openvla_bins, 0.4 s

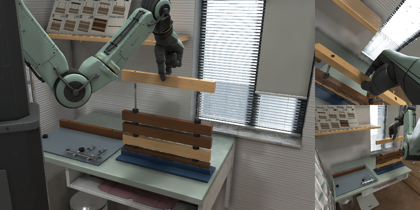R 29 -107 1090, -2 95 31, 45 -27 85, 4, tips 20 41 148, 21 74 150, 8 54 76, -14 51 67. Base. Camera 1342, 1 -95 -31

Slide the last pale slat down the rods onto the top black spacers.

127 133 130 127 130 127 0 128 128 128 128 128 128 128 128 128 128 128 128 128 128 128
